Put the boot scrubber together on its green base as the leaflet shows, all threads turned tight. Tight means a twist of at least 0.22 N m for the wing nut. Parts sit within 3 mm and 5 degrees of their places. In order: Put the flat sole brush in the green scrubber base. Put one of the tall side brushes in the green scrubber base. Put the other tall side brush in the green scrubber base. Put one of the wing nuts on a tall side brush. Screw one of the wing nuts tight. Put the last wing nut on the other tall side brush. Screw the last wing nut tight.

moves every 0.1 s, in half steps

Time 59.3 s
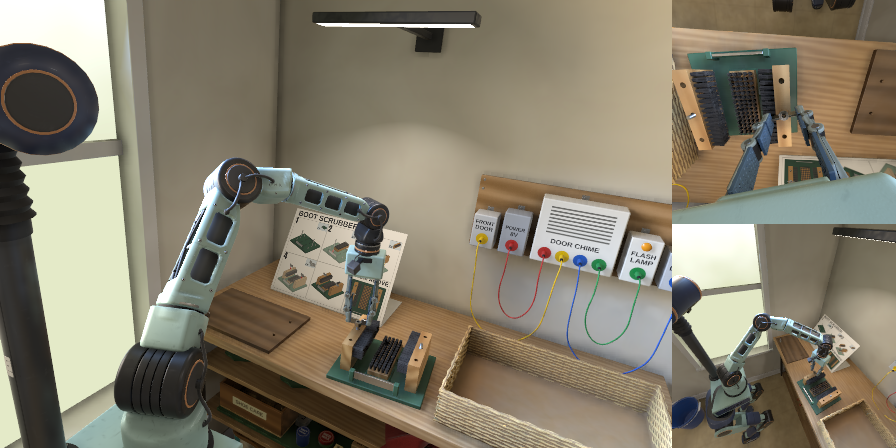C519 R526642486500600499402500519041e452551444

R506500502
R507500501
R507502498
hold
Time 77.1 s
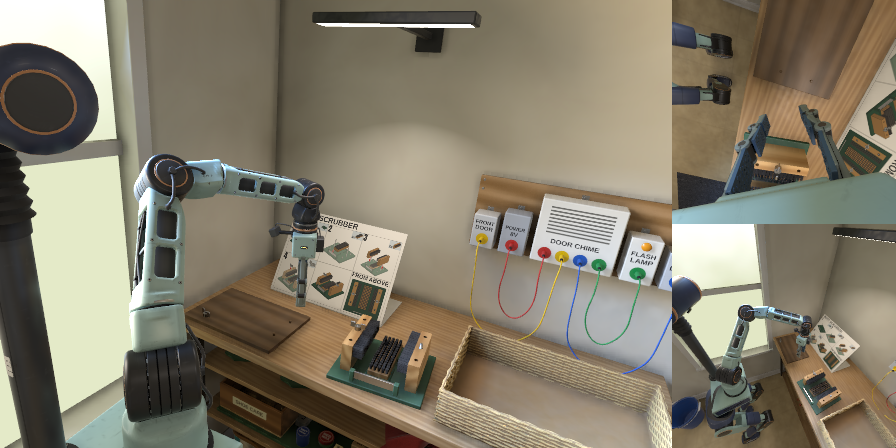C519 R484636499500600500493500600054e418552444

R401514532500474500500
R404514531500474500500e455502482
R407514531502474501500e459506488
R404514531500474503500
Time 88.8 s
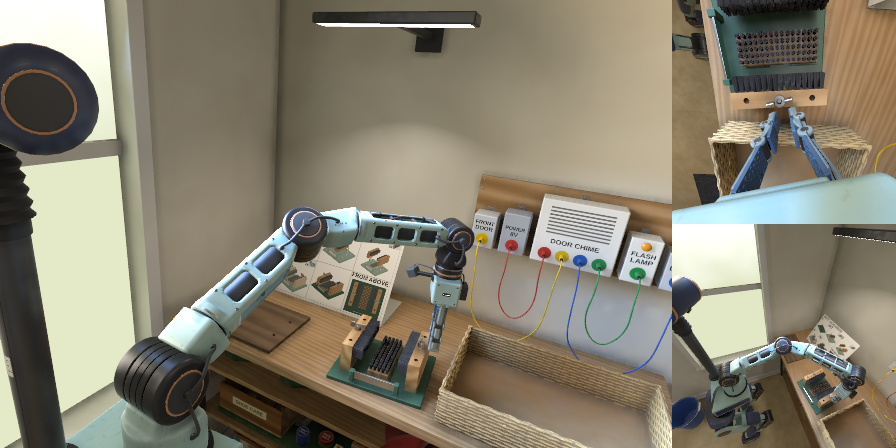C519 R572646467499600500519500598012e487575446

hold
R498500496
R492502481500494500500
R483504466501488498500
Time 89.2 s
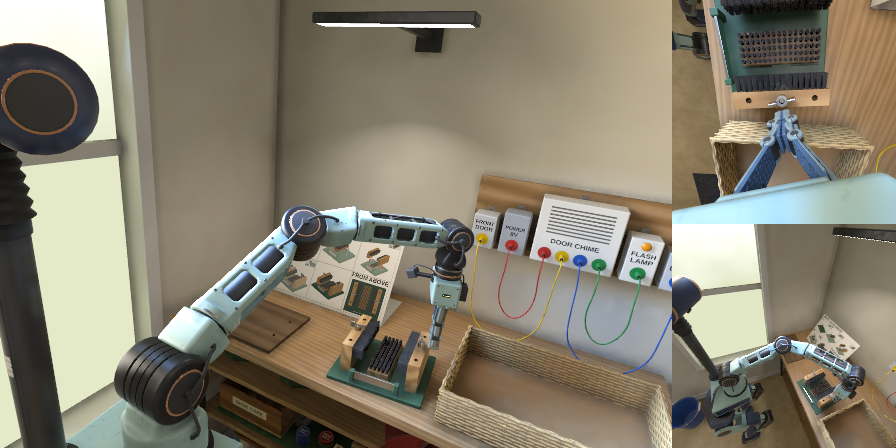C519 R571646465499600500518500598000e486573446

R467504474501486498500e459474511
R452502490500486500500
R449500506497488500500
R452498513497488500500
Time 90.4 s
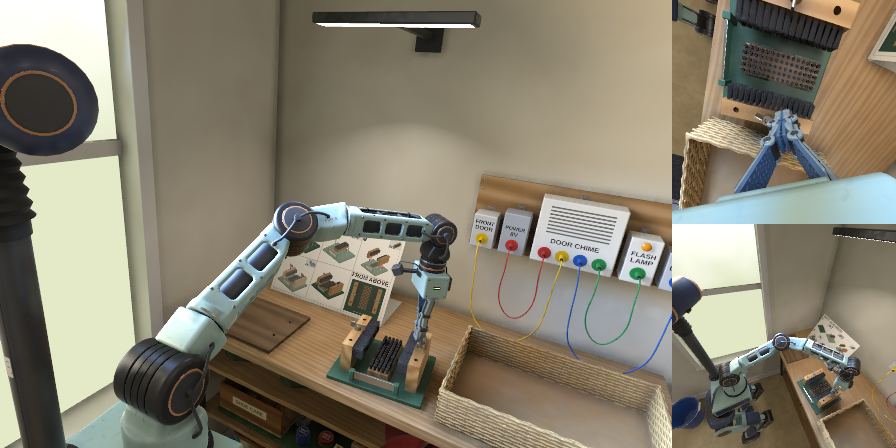C519 R566646475499600500487500599000e483574448

R537500473501488498500
R522500456501488498500e515496491
R508500448500486500500e497486495
R497500452500486500500e487476494
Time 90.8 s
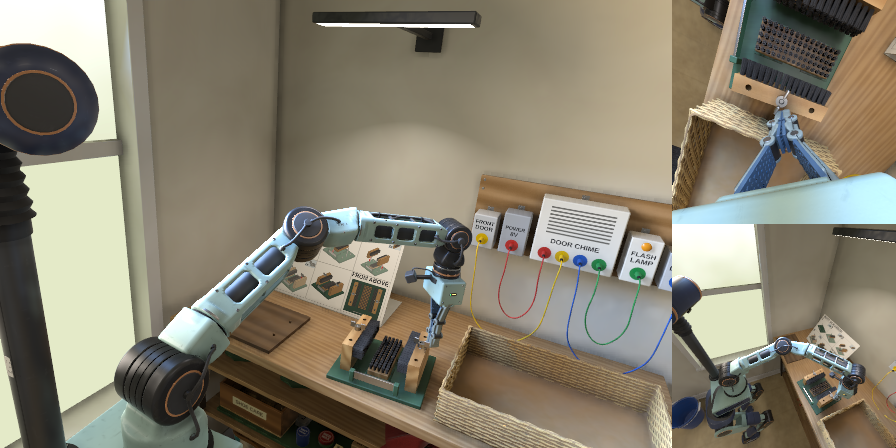C519 R572647467499600500477500597000e487574446

R477498461500486500500e472468500
R459500475500488500500e457466507
R449500488500488500500e450466509
R448500498499486502500
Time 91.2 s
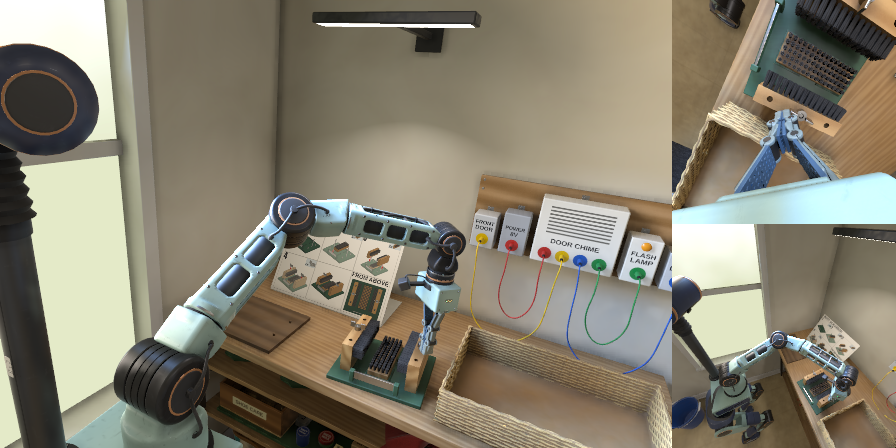C519 R565647461500600501468499595000e479566446

R458500521499486502500
R472500539499486502500
R485500552500486500500
R493500553500486500500
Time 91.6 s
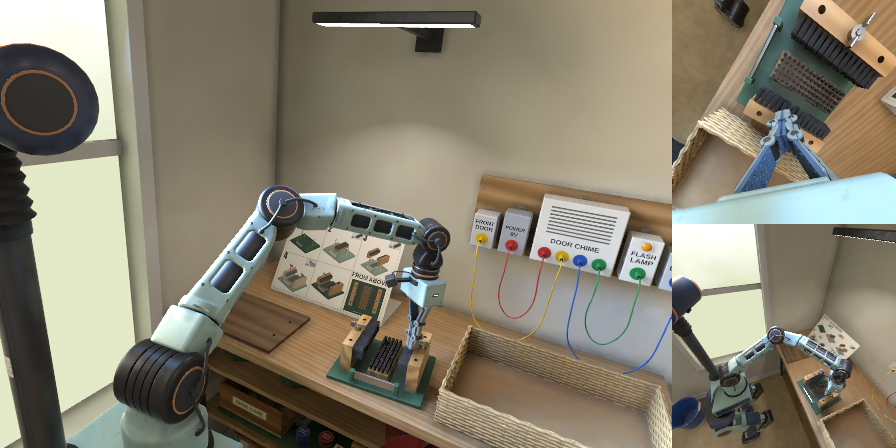C519 R558647468499600500458500591000e473565448

R517500544500486500500
R538500530500488500500
R548500520500488500500
R551500510501486498500
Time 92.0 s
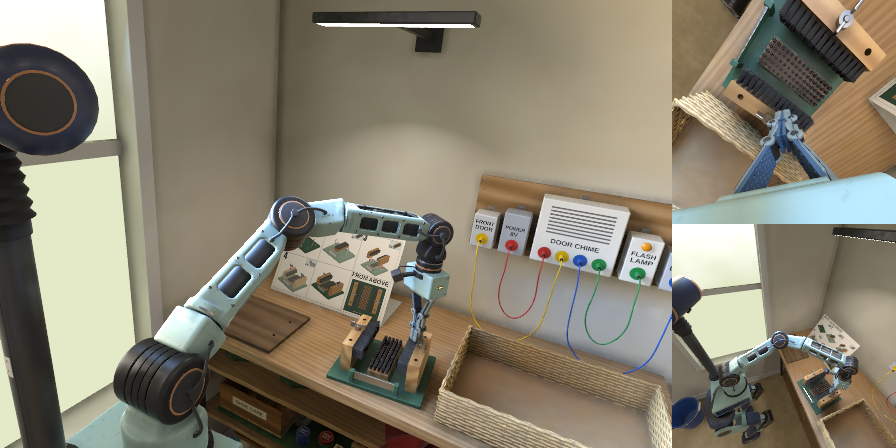C519 R564646475499600499449500586000e481571448

R546502488503486500500
R536500467503488500500
R523500455501488498500
R513500452500486500500e502490491
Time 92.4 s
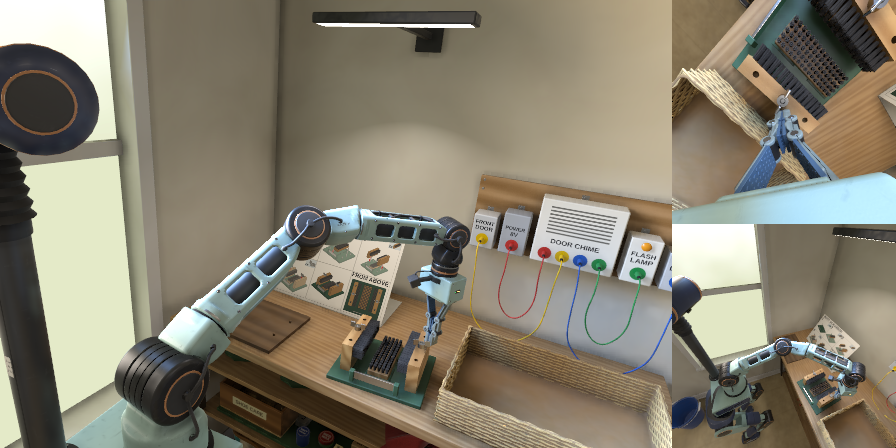C519 R572647470500600500441500581000e488573444

R491500457500486500500e483480499
R471500462500486500500
R455498472500486500500
R452498483498488499500
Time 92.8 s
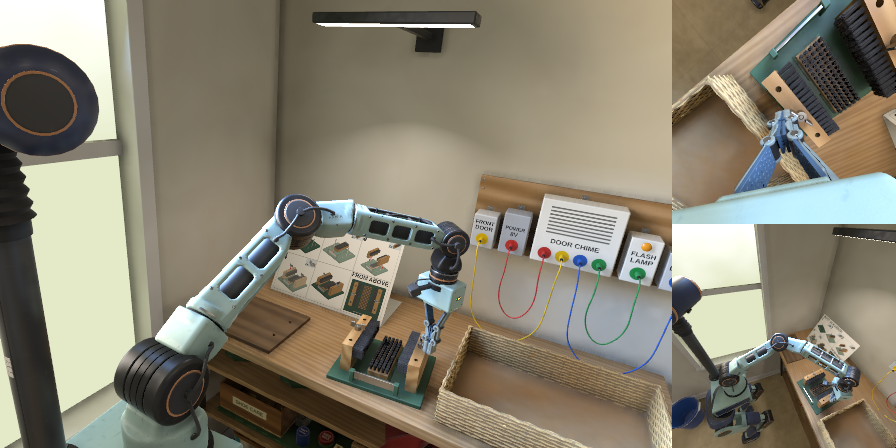C519 R568647462500600501434499575000e482566444

R454500507497488500500
R459500526499486502500
R468502541499486502500
R480500548499486502500
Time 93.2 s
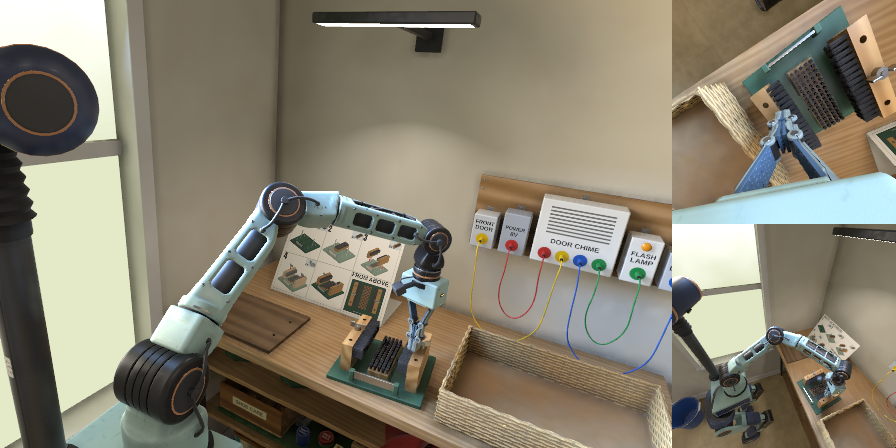C519 R558647465500600500426500567000e474562445

R504500547500486500500
R523500541502488501500
R537500534502488501500
R545500523500486500500
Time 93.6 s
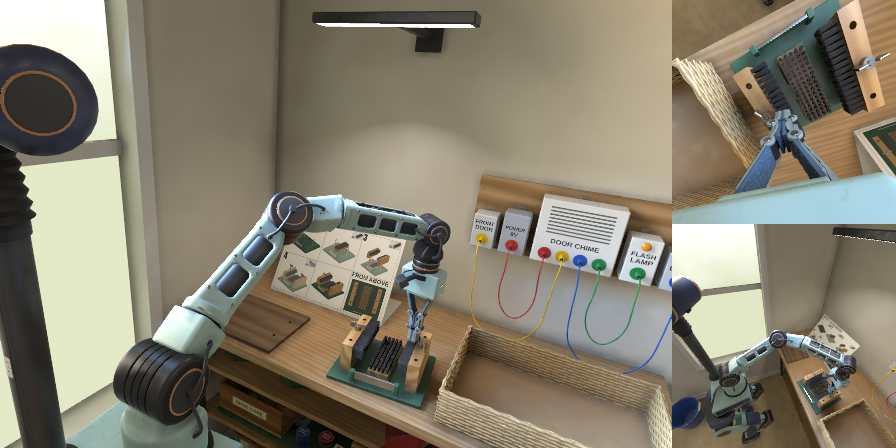C519 R562646475499600499419500559000e479567446

R547502502501486498500e543532493
R543502481503488500500e537522489
R539500464503488500500
R528500455501486498500
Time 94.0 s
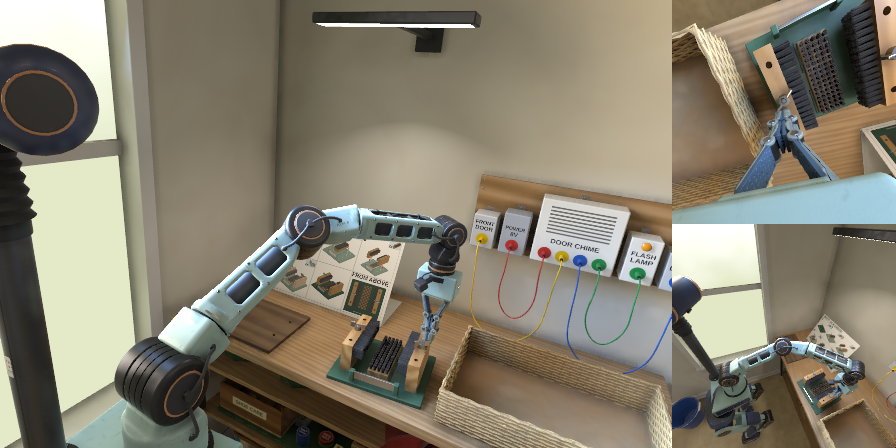C519 R571647472499600500414499551000e488573444

R506500454500486500500
R485500455500486500500
R470500461498488499500
R458498472498488499500
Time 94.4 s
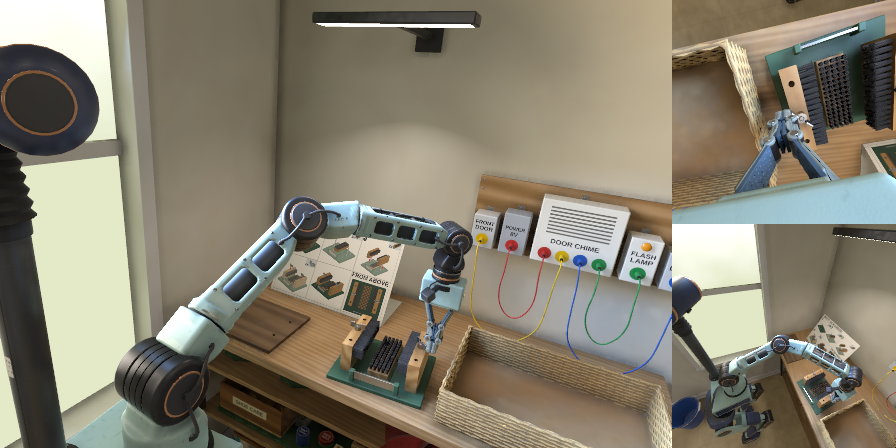C519 R569647463500600500409500542000e484566442

R453500491500486500500
R454500510500486500500
R458500528499486502500
R468500541499488502500e478500515
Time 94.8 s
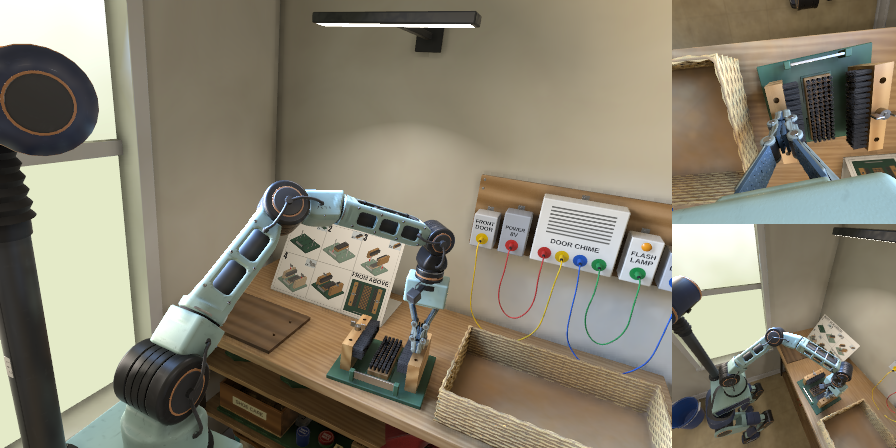C519 R560646463500600500405500532000e476560442

R488500547499488502500e494514518
R507500549500486500500e513524513
R524500544502486501500e529532508
R534498534502488501500e539536503
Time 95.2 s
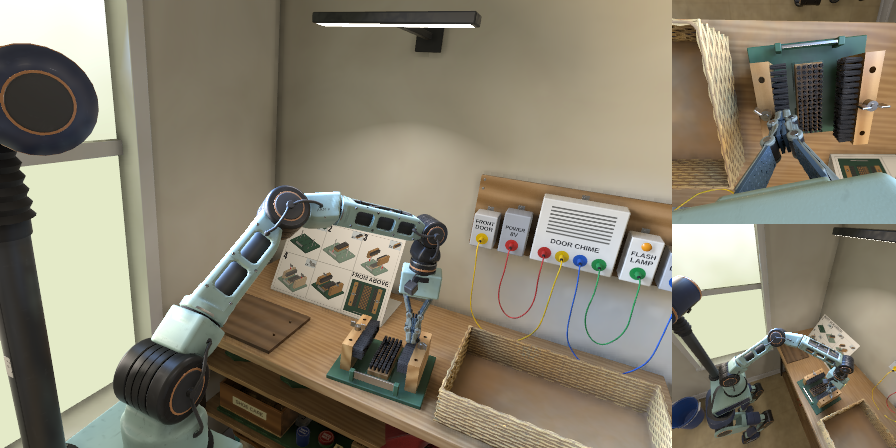C519 R560646473500600499403500523000e478564445

R526484518500492500500
R511470506
R500472500
hold
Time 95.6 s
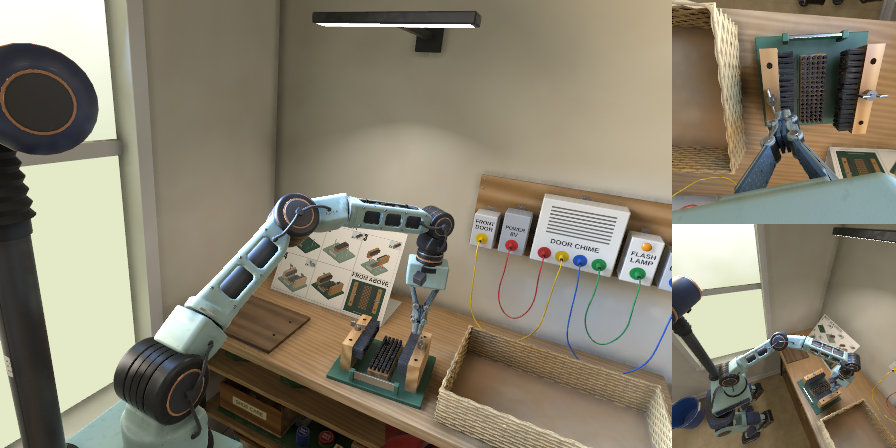C519 R563642476500600499402500519000e481567444

hold
hold
R508500471501500498522
R514500447
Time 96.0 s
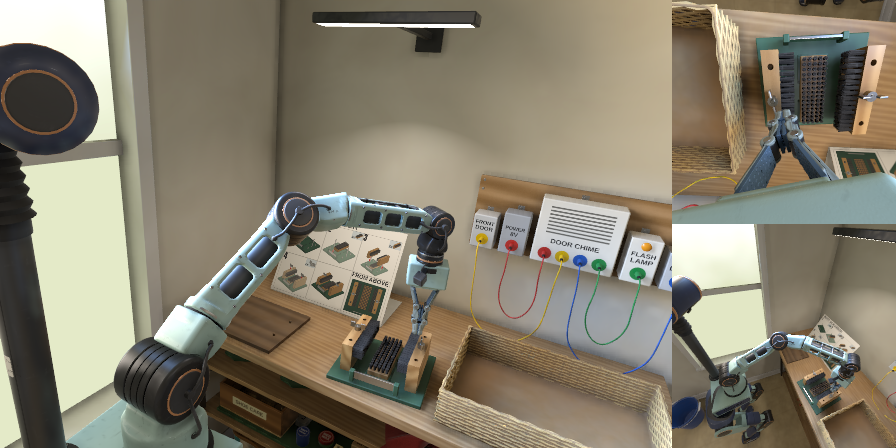C519 R563642474500600499402500519000e481565444

R512508459
R504520488
R500518500
hold
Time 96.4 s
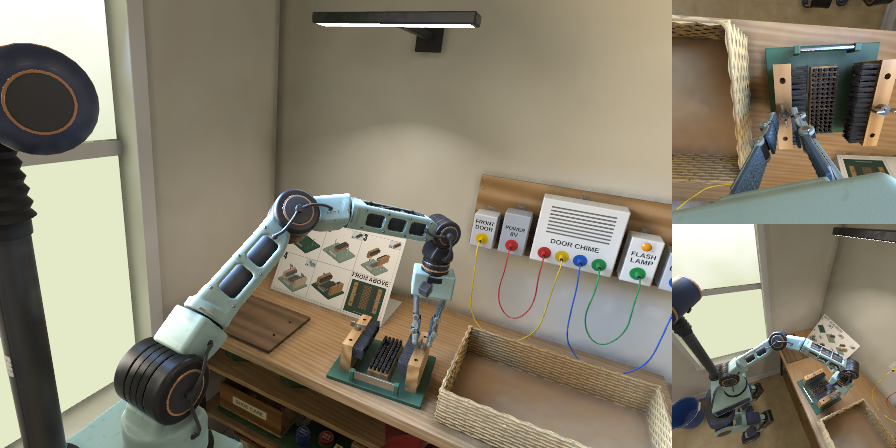C519 R565645468500600500402500519022e481564442

hold
hold
R499500502500500500478
hold
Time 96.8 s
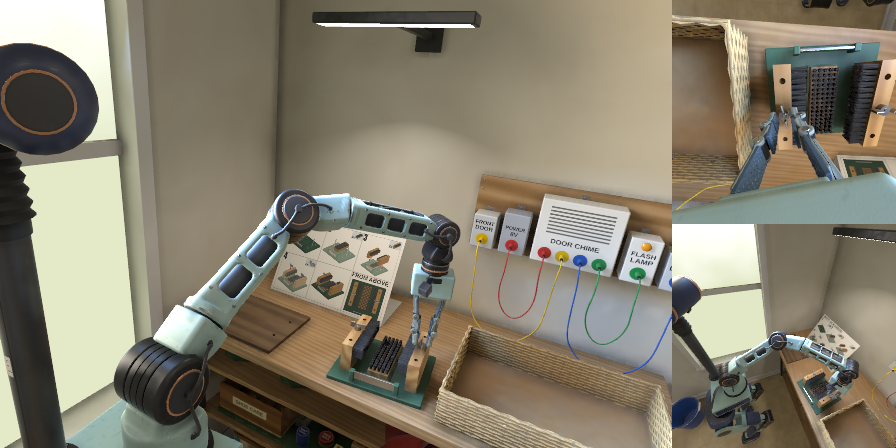C519 R565645468500600500402500519018e481564443

R500500500
hold
hold
hold
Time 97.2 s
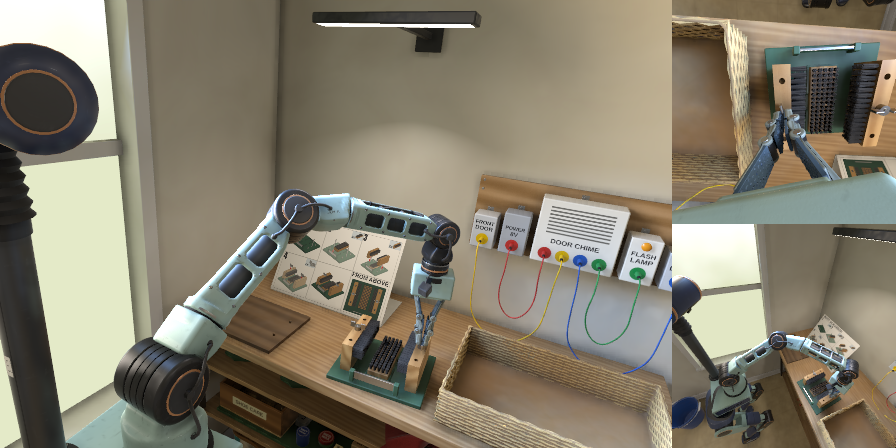C519 R565645468500600500402500519003e481564443

R500500500500508500500
R500500500500546500500
R501500498500584500500
R501500498500604500500e496518518
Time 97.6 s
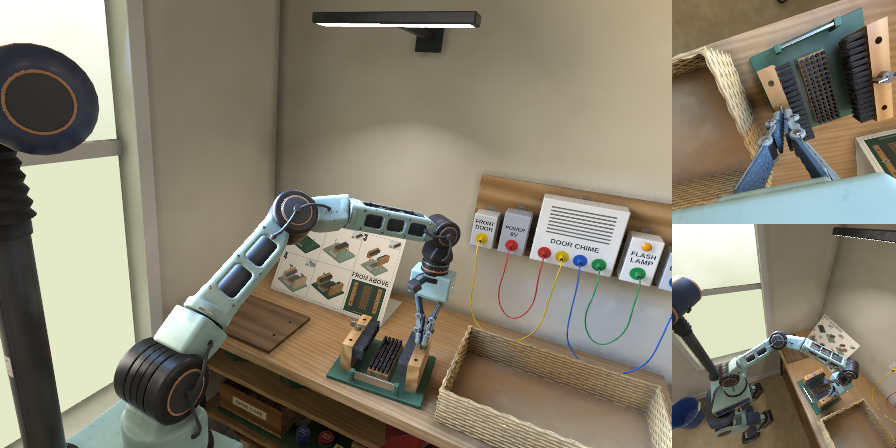C519 R565645468500600500419500558003e481565444

R500500500499606502500
R500500500499606502500
R500500500499608502500e495520519
R500500500497606500500
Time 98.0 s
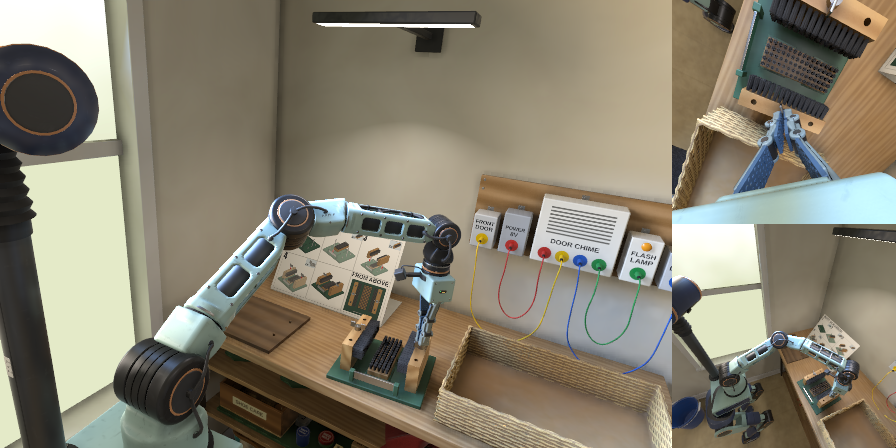C519 R565645468500600501485499599003e479569447

R502500501497602500500
R502498501500576500500
R502498501500548500500
R502498501500532500500
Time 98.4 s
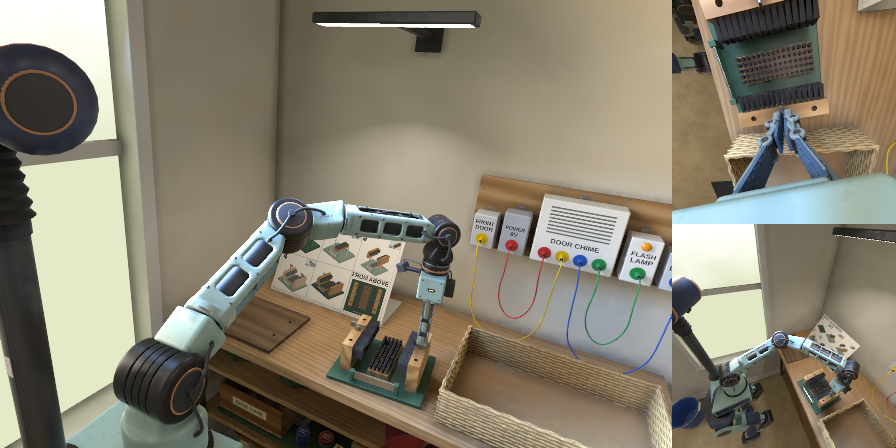C519 R565645468500600500535500594003e479571449

R502498501500522500500
R502498501501512498500
hold
hold
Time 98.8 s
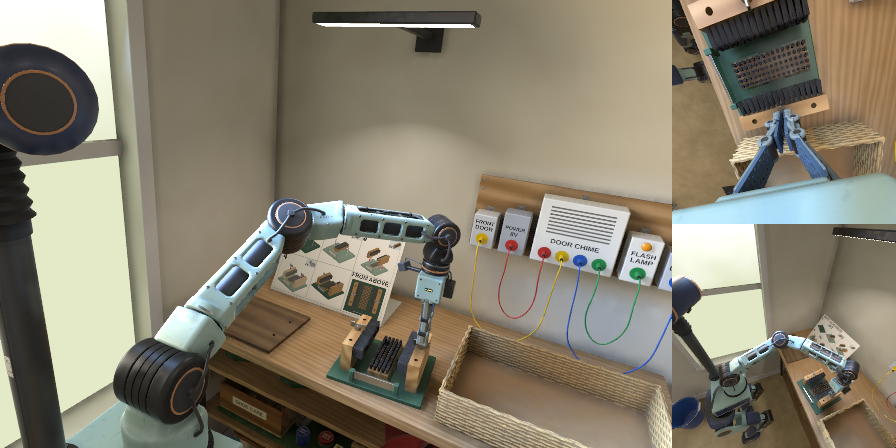C519 R565645468500600500542500591003e479572450

R502498501500502500514
hold
hold
R500502500
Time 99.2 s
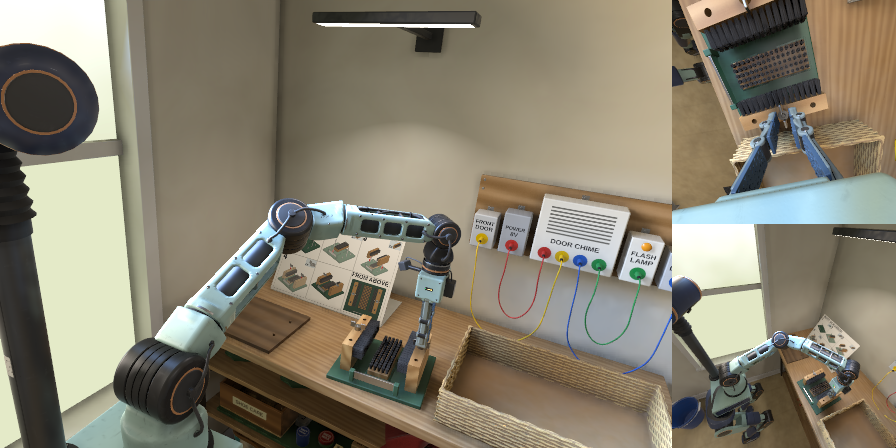C519 R565644468500600500543500590020e479572450

hold
hold
hold
R500476500501498498530
R498450499501496496500e487480494
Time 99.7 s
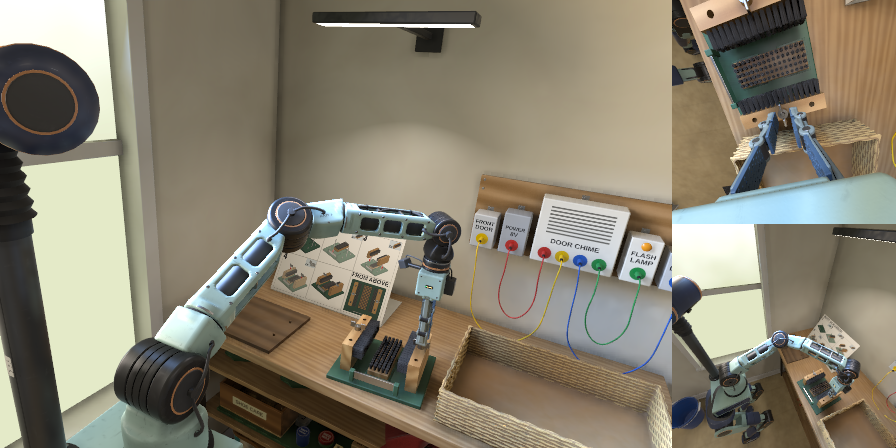C519 R565641468501600501542499591028e479571449

R494434495504486488500e464462494
R488434493508478483500e440444489
R477436484509474479500e424432483
R466444478510474477500e413430477
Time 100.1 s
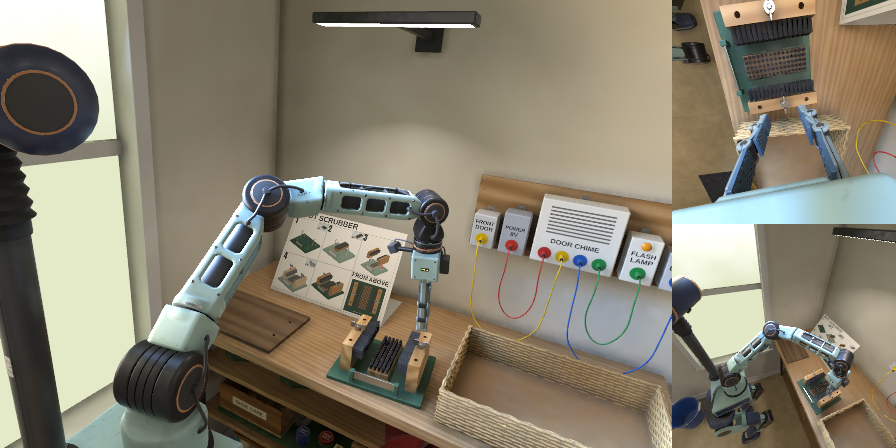C519 R561627466514599508525489596050e467560447

R455456472509476479500
R452466470508478481500
R458476472505480484500
R469484478503486490500
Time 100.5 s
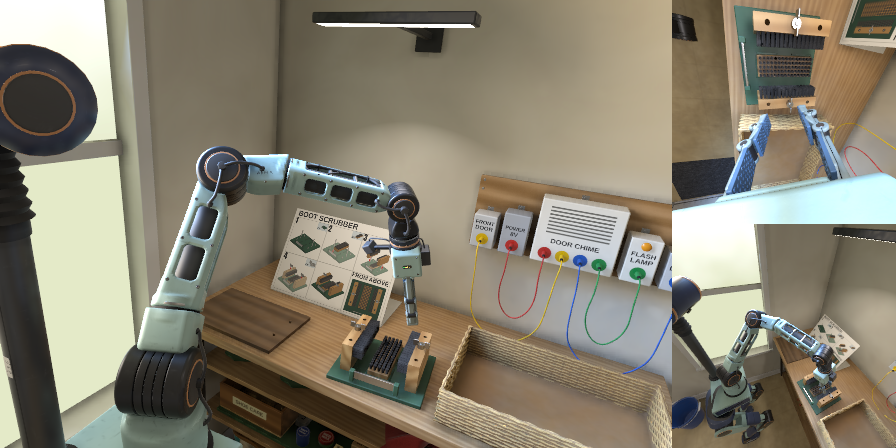C519 R552620460525595517508480598050e449545438

R485494490
hold
hold
hold
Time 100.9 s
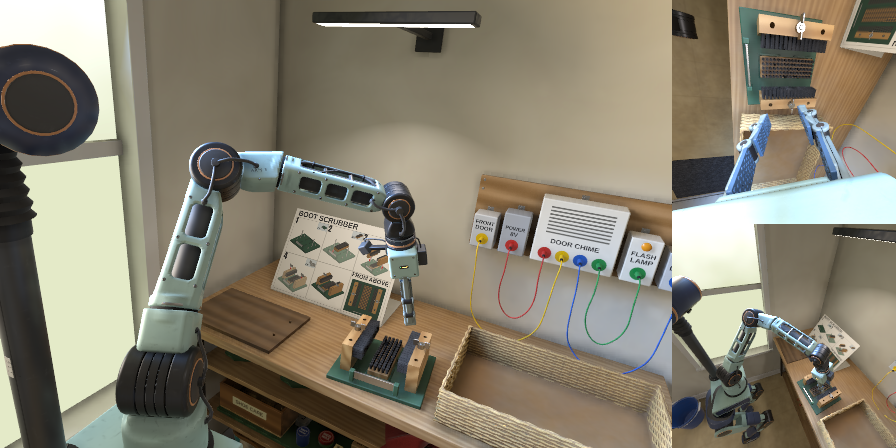C519 R551620459526595518506480598050e446543435

hold
hold
hold
hold
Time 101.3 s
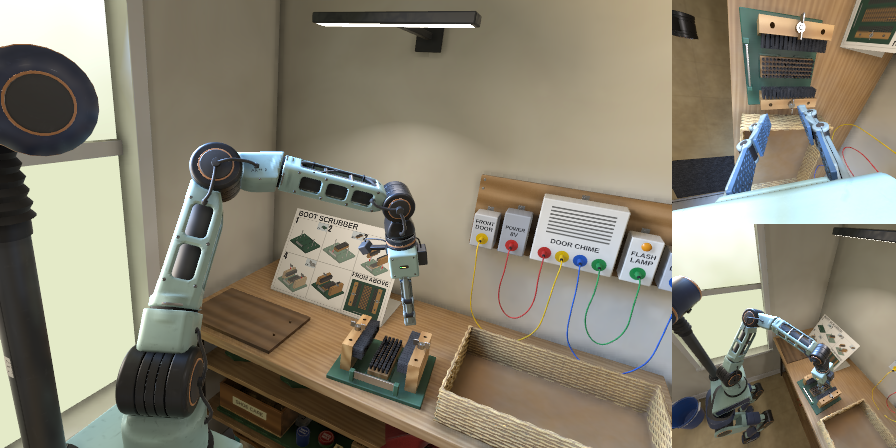C519 R551620459526595517507480598050e446543435

hold
hold
hold
hold
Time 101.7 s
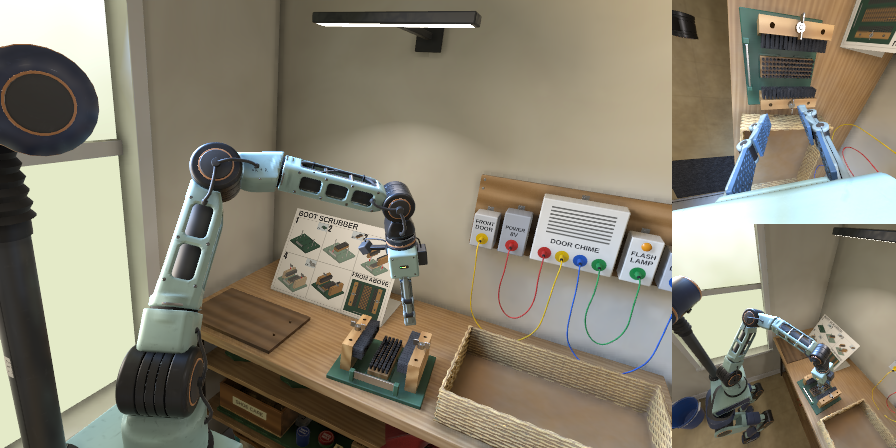C519 R551620459526595517507480598050e446543435

done
